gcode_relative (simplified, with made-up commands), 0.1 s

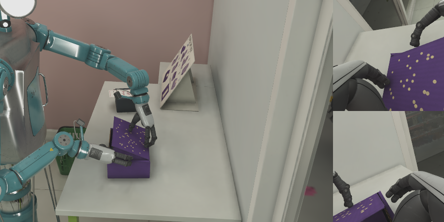R 435 -106 98, 60 62 -50, 72 -70 0, 72, tips 13 2 124, 21 88 125, 4 89 125. L 502 0 110, -26 16 -95, -64 71 29, 83, tips 14 1 126, 20 -96 127, 4 -98 126. Base. Camera 442 -1317 933, 11 87 -47, 99 -10 5

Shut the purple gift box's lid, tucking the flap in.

T1 G91 G1 X-7.5 Y-0.4 Z2.1 A-0.2 B0.4 C-0.1 S55.2
T1 M100 (thumb) 0.8 1.4 0.3
T2 G91 G1 X-0.7 Y0.5 Z-1.4 A-0.7 B-0.2 C0.4 S85.8
T2 M100 (thumb) -0.3 -1.0 0.3
